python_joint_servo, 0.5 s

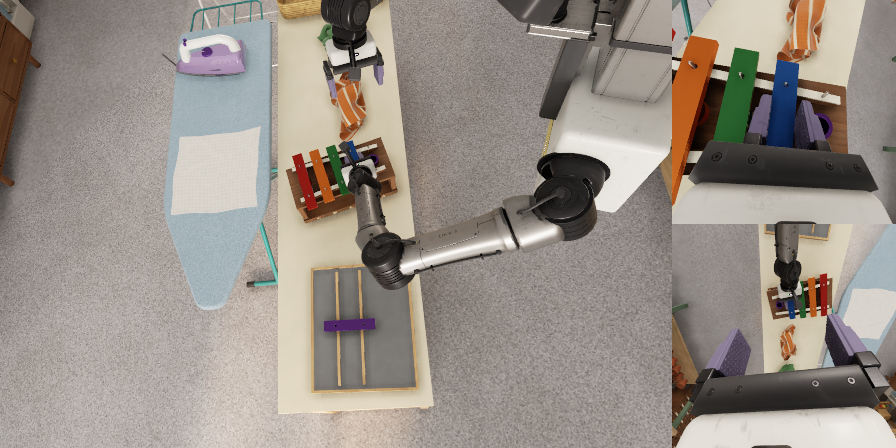R joints 108 9 -81 76 113 -93 127, 515 69 601, -6 25 -97, 82 57 10, 94. L joints 69 29 -109 85 20 -8 -124, 591 41 156, 47 -68 -56, -82 -57 0, 31. Torso joints 493. Base. Camera 190 682 1483, 27 -30 -92, -93 -32 -17
right.servo_j([1.888, 0.149, -1.410, 1.325, 1.971, -1.615, 2.212])
right.gripper.move(0.094)
left.servo_j([1.209, 0.514, -1.896, 1.476, 0.349, -0.137, -2.158])
left.gripper.move(0.031)
torso.move(0.493)
base.move(0.000, 0.000, 0.000)

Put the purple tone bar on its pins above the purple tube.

right.servo_j([1.888, 0.149, -1.410, 1.325, 1.971, -1.615, 2.211])
left.servo_j([1.222, 0.519, -1.902, 1.488, 0.354, -0.143, -2.153])
left.gripper.move(0.046)
